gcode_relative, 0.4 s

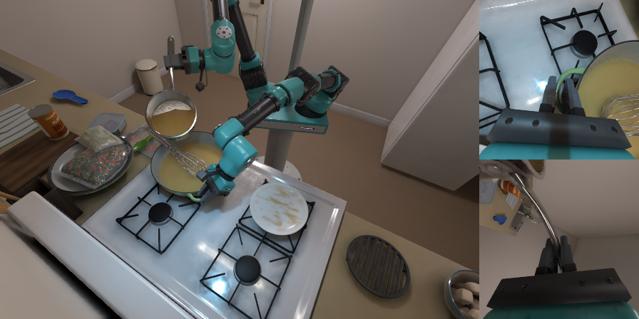R 461 -482 365, 34 -94 1, 61 22 76, 9. L 804 -303 101, 43 -56 -70, -79 -61 0, 14. Camera 1163 -150 730, -64 -7 -76, -13 99 1

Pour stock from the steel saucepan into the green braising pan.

T1 G91 G1 X6.3 Y2.1 Z6.8 A-0.8 B2.5 C0.3 S0.0
T2 G91 G1 X0.0 Y0.0 Z0.0 A0.0 B0.0 C0.0 S0.3
